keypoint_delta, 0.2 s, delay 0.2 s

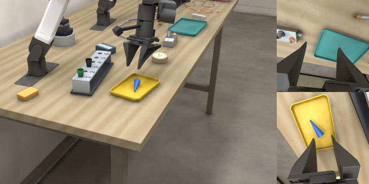R -8 504 1122, -10 98 -18, -84 1 54, 40. L 156 474 1662, 2 100 -2, 30 1 95, 75. Camera 582, 1 48 88, 100 -2 0

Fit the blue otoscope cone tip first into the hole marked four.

R499514509517500507500496465
